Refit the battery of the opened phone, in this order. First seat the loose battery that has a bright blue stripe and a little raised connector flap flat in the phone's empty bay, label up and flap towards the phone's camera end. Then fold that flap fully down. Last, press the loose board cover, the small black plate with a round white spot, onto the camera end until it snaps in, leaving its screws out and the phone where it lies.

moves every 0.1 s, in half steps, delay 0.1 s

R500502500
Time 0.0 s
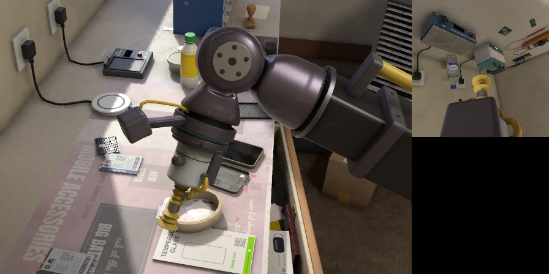C535 R499601352468585459579499438040e537570369

R499504504503500501500
R497508511506502505500
R495514525512504513500
R494520540520506519500
R493526550526508523500
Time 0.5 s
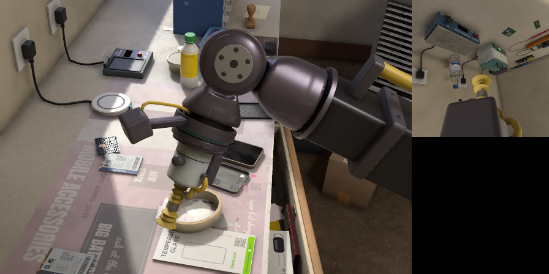C535 R498602354465586462578504437040e538571369

R489532558531510526500
R488534562531510526500
R488536569531508526500
R486540576531508526500
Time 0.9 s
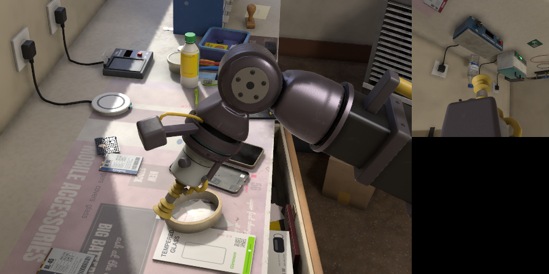C535 R496607365450584481571528436040e543576370

R485542580533510525500
R483546587533510525500
R481548594532510523500
R481552602532508522500
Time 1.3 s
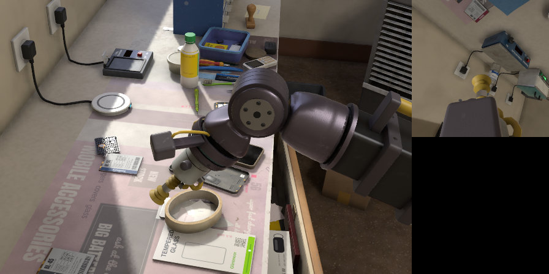C535 R493615380435576501561553441040e548586374

R480554605531508518500
R480556605527508513500
R480556605524508509500
R480554605521506506500
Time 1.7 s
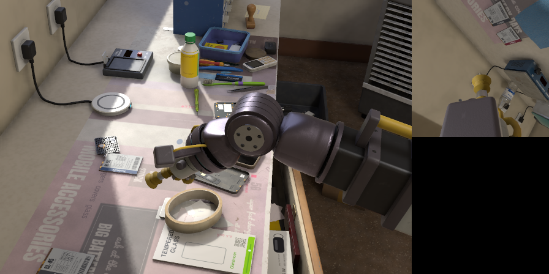C535 R489625400427566519551570450040e548598384

R480554605518506503500
R478554605513504496500
R478556603510504491500
R476556604506504486500
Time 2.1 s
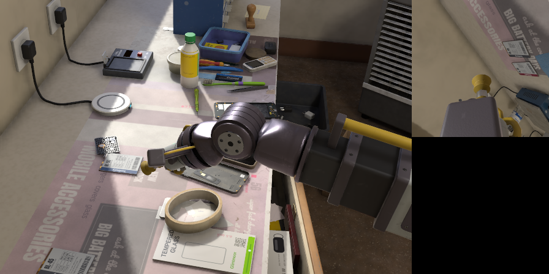C535 R486634418426561528547577457040e544608397

R475558602503502482500
R473558603499500475500
R471558601495500470500
R470556593491500465500
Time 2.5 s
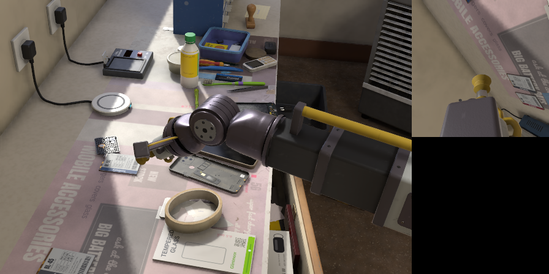C535 R481646441435569531556572459040e534614414

R470554587488500462500
R473548575486498460500
R475544567484498461500
R476540558482496462500
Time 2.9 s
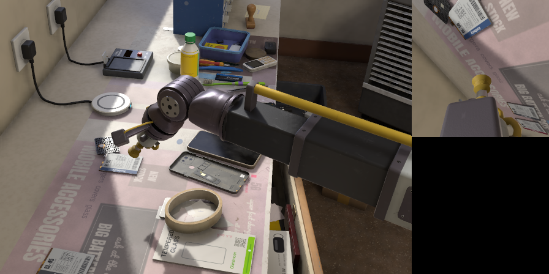C535 R475656458453585525571553454040e519616432

R477536553482496464500
R478534551482496464500
R479534546482498464500
R481530539480498464500
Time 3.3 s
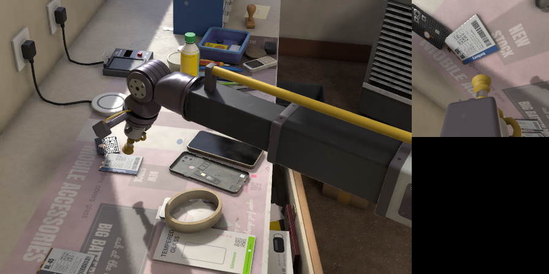C535 R470663468475596514583528452040e503617448

R483526534482498468500
R487520525487498477500
R491516518491498484500
R497508509495500491500
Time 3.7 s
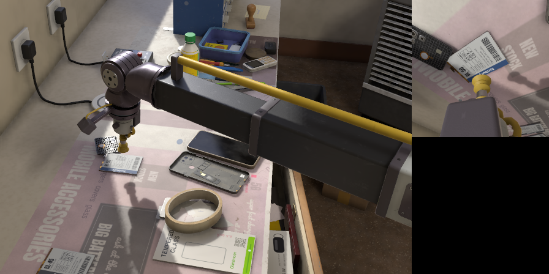C535 R467668475496600502587505451040e490620460

R499504504
hold
hold
hold
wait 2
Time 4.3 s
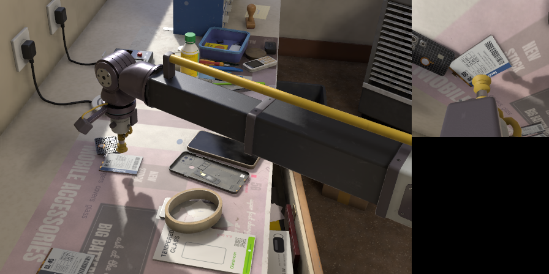C535 R466669476500600500587500451040e487621462

R500504500
hold
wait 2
R498508501
R498518501500500500460
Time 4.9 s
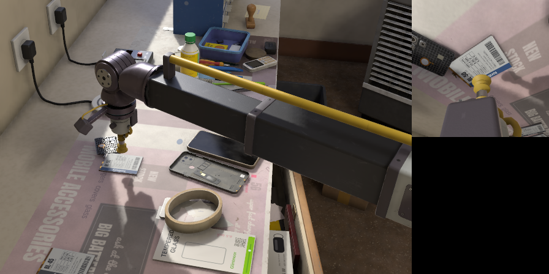C535 R466669476500600500587500451040e487621462

R496530499
R496538499
R496538501
R498534501
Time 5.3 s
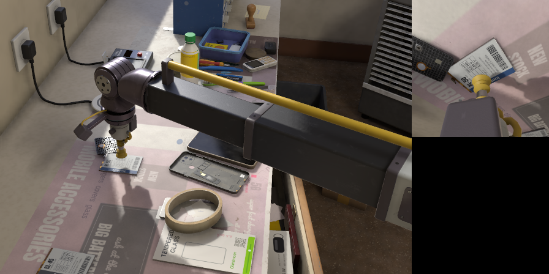C535 R466674476500600500587500451000e486625462

R500524500
R500516500
hold
hold
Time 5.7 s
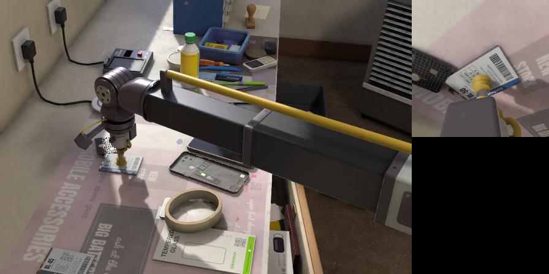C535 R465678476500600500587500451000e486629462

R501502497
R503498495
R505498490
R508496487
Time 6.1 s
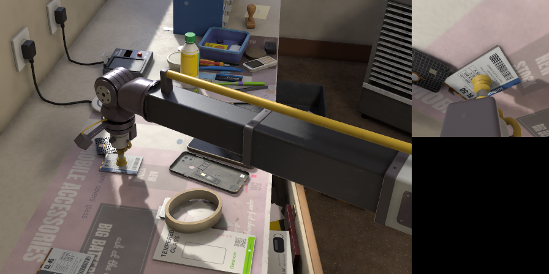C535 R466678476500600500587500451000e486629462

R511498482
R514496477
R516490476
R521478481
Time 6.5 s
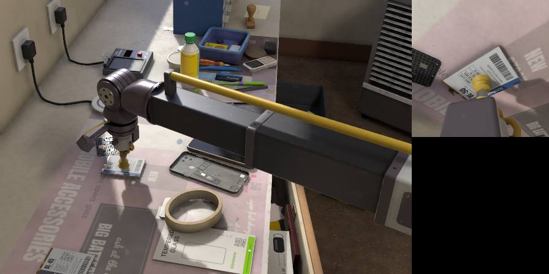C535 R468677473500600500587500451000e489628459

R537460499500498500500
R557448520
R574454548500496500500
R582472567500494500500
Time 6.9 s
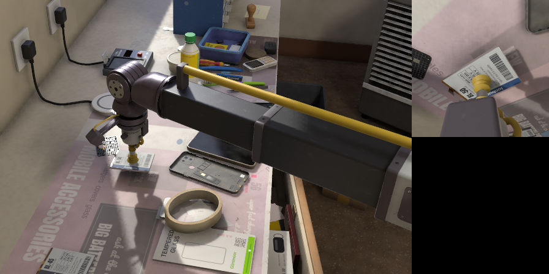C535 R474670472500600500587500452000e495622458

R584486576499492498500
R586492580499492498500
R586496580500494500500
R586498582500494500500
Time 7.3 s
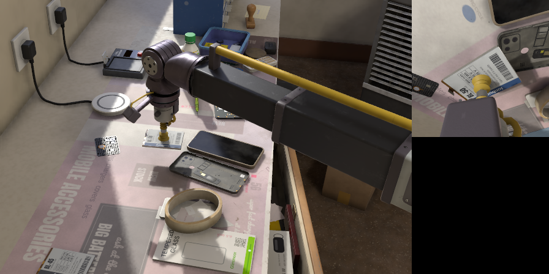C535 R488666484500600500589500455000e510618470

R584500583500494500500
R584500583502492499500
R584502581502492499500
R584502581502494499500
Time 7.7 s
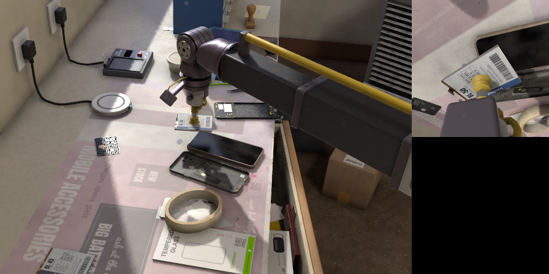C535 R507665502500600500591500460000e524618484

R584504583500494500500
R584508581500494500500
R584512581500494500500
R586518580499494498500
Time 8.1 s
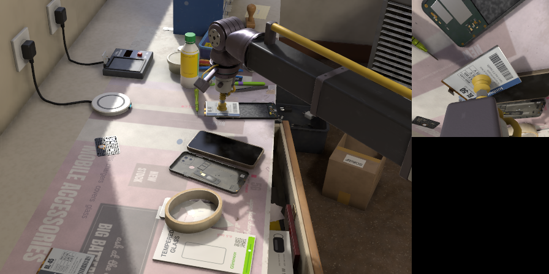C535 R523666518499600500593500464000e539618498

R577524572499494498500
R565528560
R544526541
R529520525
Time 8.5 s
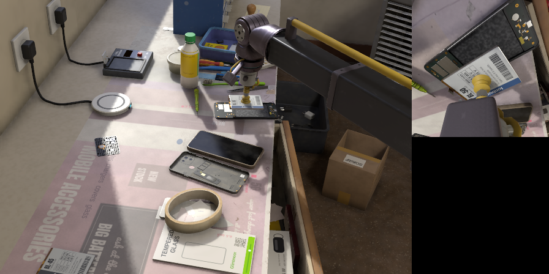C535 R538670532500600500594500467000e551621510

R513512508500498500500
R505506503
hold
hold
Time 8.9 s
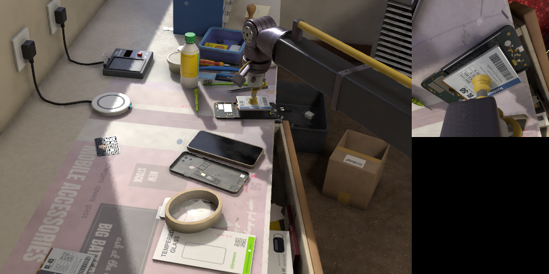C535 R542672535500600500595500468000e555624513

R500510500
R499516498
R499522498
R499520498
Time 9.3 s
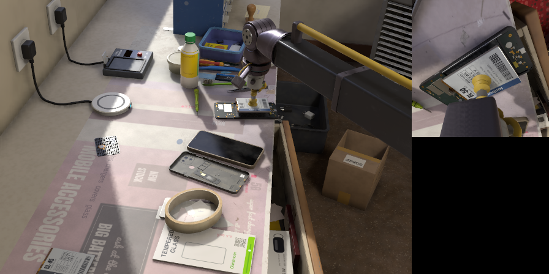C535 R542674535500600500595500468000e555625513

R500518500
R500516500
R500516500
R500516500
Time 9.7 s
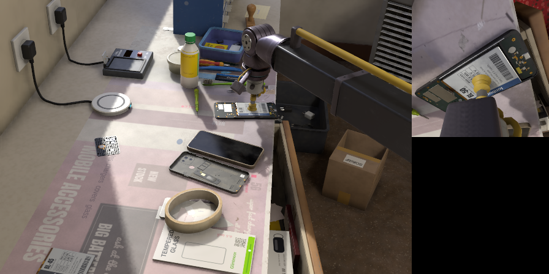C535 R542677534500600500595500468000e554628513

R500520500
R500526500
R500532500500500500500
R502532499
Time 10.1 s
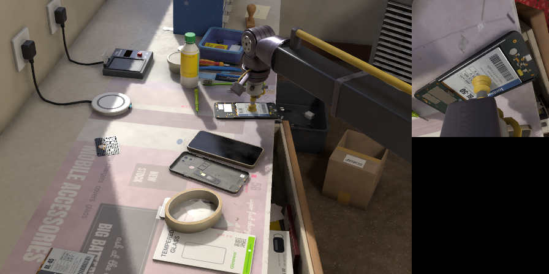C535 R542678534500600500595500468000e554629513

hold
hold
hold
R502514499500500500530
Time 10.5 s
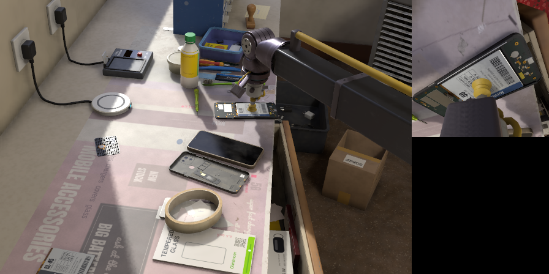C535 R542679534500600500595500468000e554630513

R502506499
R502496499
R500486500
R496484501499500511500
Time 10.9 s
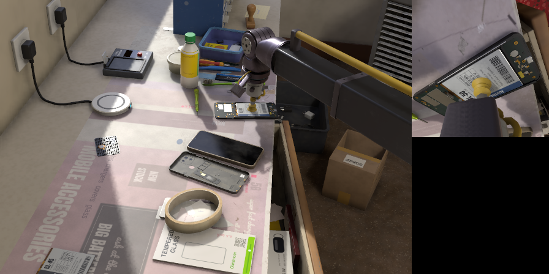C535 R542678534500600500595500468040e555630513

R492484500499500523500
R489486504498500534500
R486488502497500539500
R485494505499500542500
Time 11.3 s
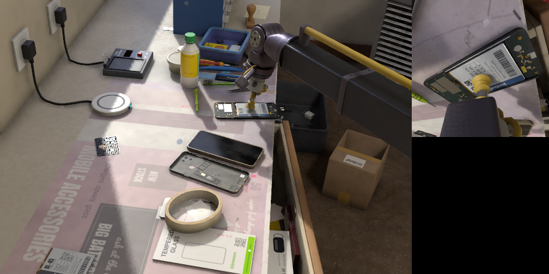C535 R540675535484599499594515468040e559627513

R487496504499500542500
R485500505499500542500
R485500505499500542500
R487502504499500542500
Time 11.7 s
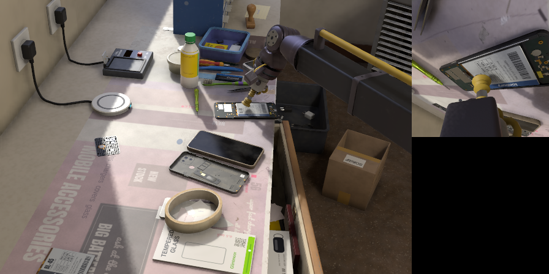C535 R537674536458591498586540467040e568629514

R485502505499500542500
R485504505497500543500
R483502505499500542500
R480502502499500536500
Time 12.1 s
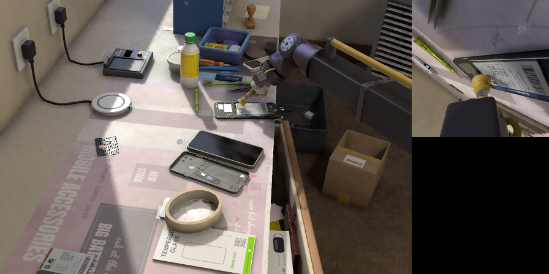C535 R534674537434575497571562467040e576635515

R478502503498500528500
R479502500499500517500
R481504500
R483504499
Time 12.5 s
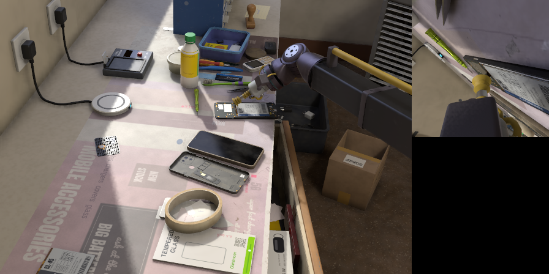C535 R531674537423563496560572466040e578641516

R485504500
R489506499
R493508498
R496512499
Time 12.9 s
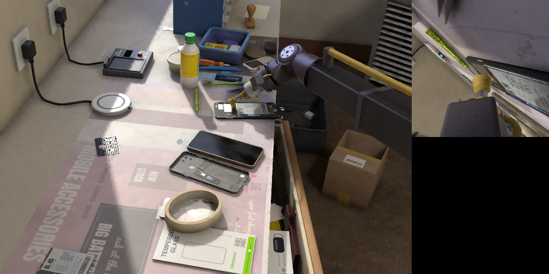C535 R528675537422563496560573466040e576641516

R498514501
R498516501
R500516500
R498514501
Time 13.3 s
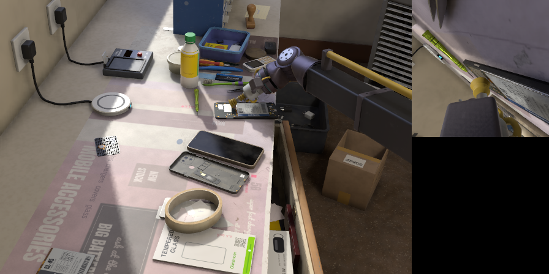C535 R528677537422563497560573466040e575643516

hold
hold
hold
R508494500502500499500
R516480497506500498500
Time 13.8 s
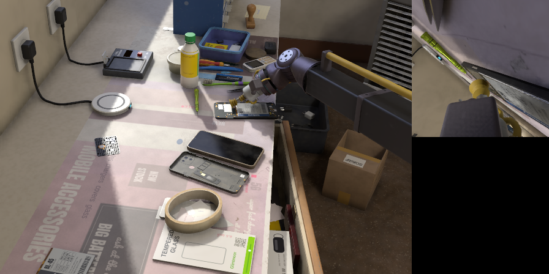C535 R528677537422563497560573466040e575644516

R519466492515504495500
R513458488524508490500
R503462482534512487500
R490470482538514486500
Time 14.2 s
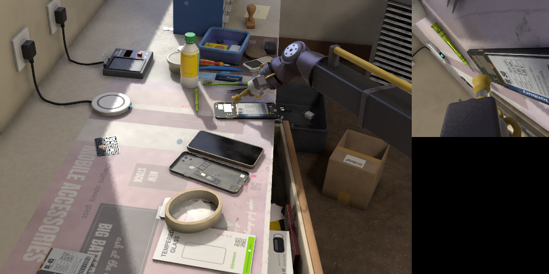C535 R530671535425566506562573473040e577638511

R483480480538514486500
R478486482538512486500
R475490481538512486500
R470490478538512486500
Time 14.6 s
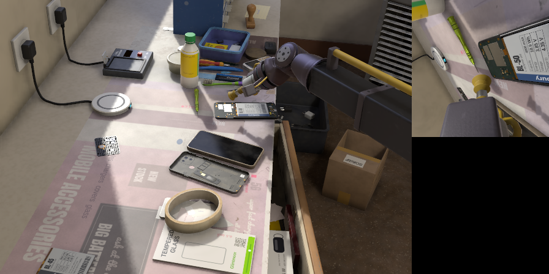C535 R527666532433568530567573486040e572632497

R462490472538512488500
R451490465538510488500
R438492454536508489500
R423492442533506492500
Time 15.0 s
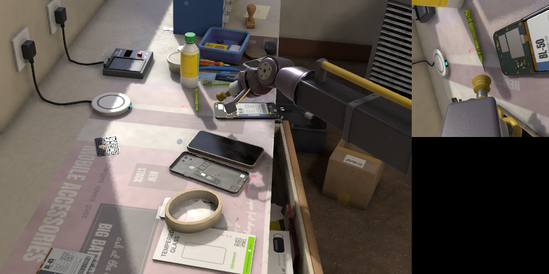C535 R519664526442563551573569499040e563632482

R410494434525502494500
R405498431516498497500
R401502432503492497500
R400504433494490495500
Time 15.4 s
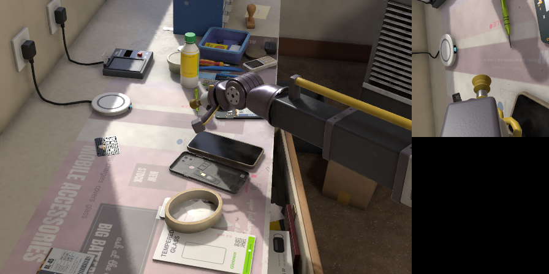C535 R502663513444556561575565508040e548633467

R401508439486488488500
R405512444481488479500
R415514455477488472500
R427514466475490468500
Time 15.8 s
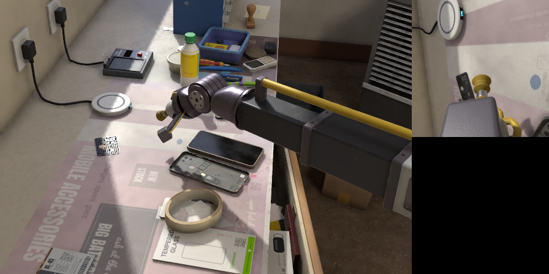C535 R483664502446567551581558508040e530631461

R440514475475492468500
R445514479475492468500
R450514482475492468500
R452514486475492466500
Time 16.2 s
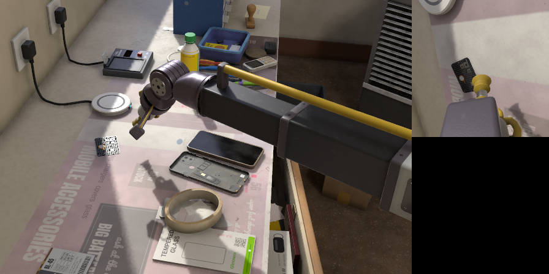C535 R471666497460584536591541505040e512626463

R454516487475492468500
R457514488475492468500
R461514489473492468500
R462514491473492468500
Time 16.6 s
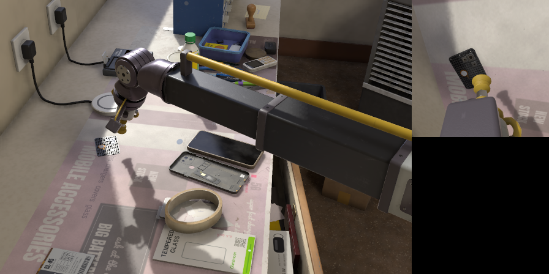C535 R464669494476595521597523505040e495623469

R466514492477492472500
R471512494480492475500
R480508496484496482500
R487506498490498488500
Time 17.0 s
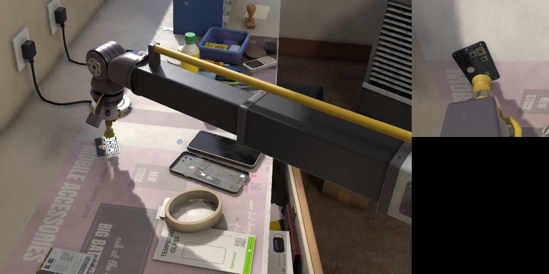C535 R456671493496600503600503508040e480622476

hold
hold
hold
R501508502500500500500
R499516503500500500460
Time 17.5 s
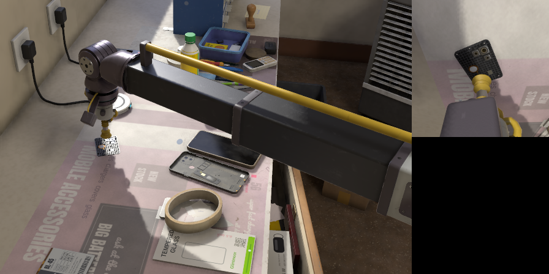C535 R455671492500600500600500509040e476623477

R499526503
R499532503
R501534502
R501528502
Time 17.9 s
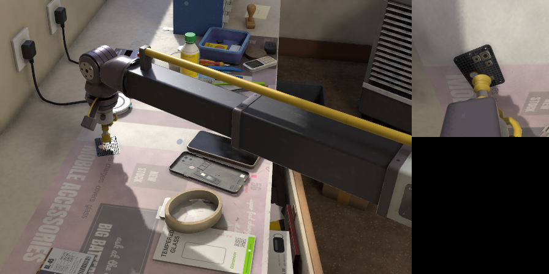C535 R455675493500600500600500509000e475626478

R500520500
R500512500
R500508500
hold
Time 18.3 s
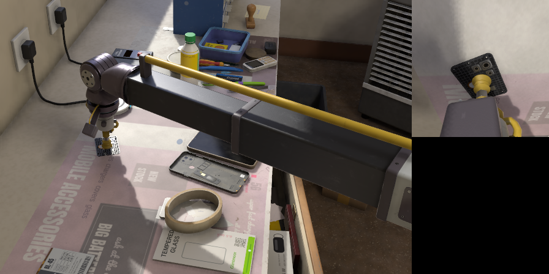C535 R455679493500600500600500509000e475630478

hold
R503492501500496500500
R508478504500490500500
R518464509500478500500
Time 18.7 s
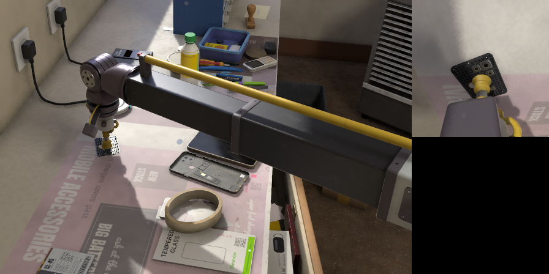C535 R455679493500600500600500509000e475630478

R526462515500468500500
R531468518499462498500
R533476517499458498500
R533482519500458500500
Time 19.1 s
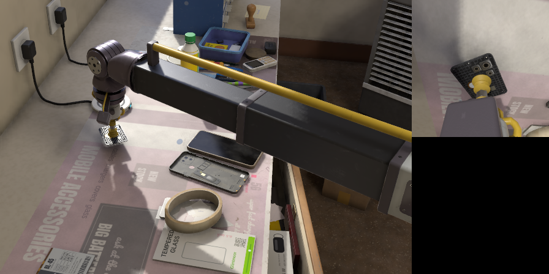C535 R459672495500600500596500528000e479623480

R534486521500456500500
R534490521500456500500
R533492519500456500500
R533492519500456500500
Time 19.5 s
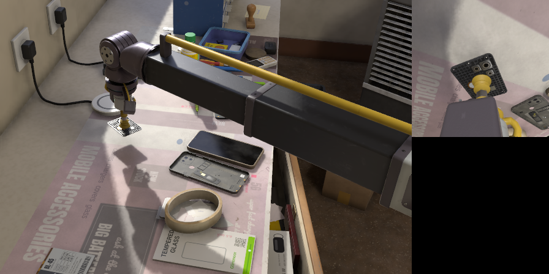C535 R465669499500600500586500551000e485620483

R533494519500458500500
R534496521500458500500
R536498520500456500500
R533498519500456500500
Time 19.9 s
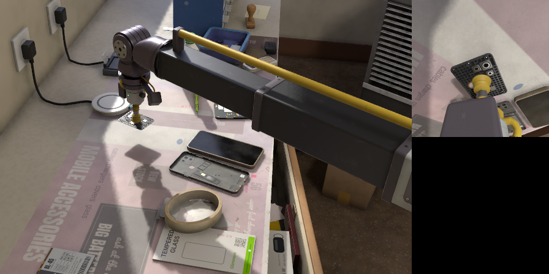C535 R472667503500600500565500576000e492619487

R533498519500456500500
R533498519500458500500
R533500519502458499500
R533500519502456499500
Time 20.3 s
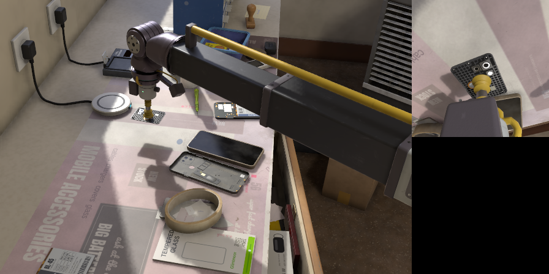C535 R479666507500600500541500591000e498618490

R533500519500456500500
R534500521500456500500
R536500520500456500500
R533500519500456500500
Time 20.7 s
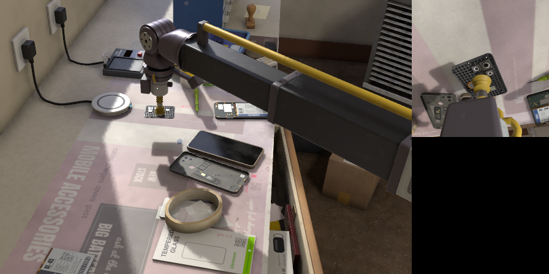C535 R485666511500600500512500599000e504618493

R533502519499458498500
R534502521500458500500
R534502521500458500500
R535502518500456500500
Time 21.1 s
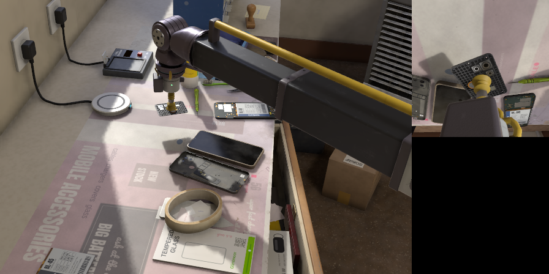C535 R492666514500600500483500599000e509618496

R535502518502456499500
R536504520502456499500
R534504521500456500500
R534504521500456500500
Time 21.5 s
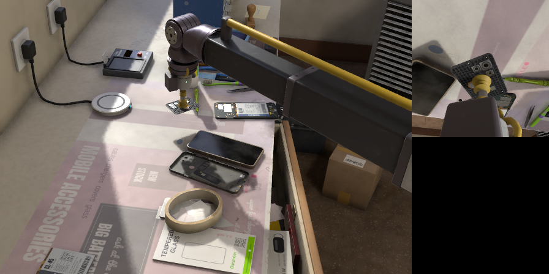C535 R499665518500600501456499590000e516618499

R536504520500456500500
R538504520500456500500
R536504520500458500500
R536506520500456500500
